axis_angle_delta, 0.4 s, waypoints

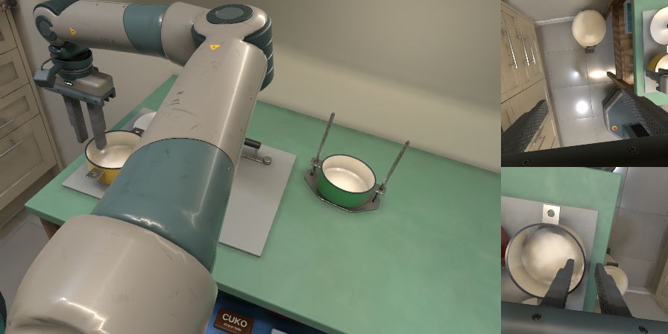R 557 141 63, 0 0 -100, 0 100 0, 36. L 587 405 329, 0 0 -100, 0 -100 0, 128. Base. Camera 82 -320 584, 72 15 -68, 31 -94 13

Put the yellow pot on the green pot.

right position: 0.0 0.0 -2.5; rotation: 0.66 -0.72 -0.23 0.1
left position: 0.0 0.0 0.0; rotation: 0.70 -0.71 0.01 0.1
base: 0.0 0.0 0.0
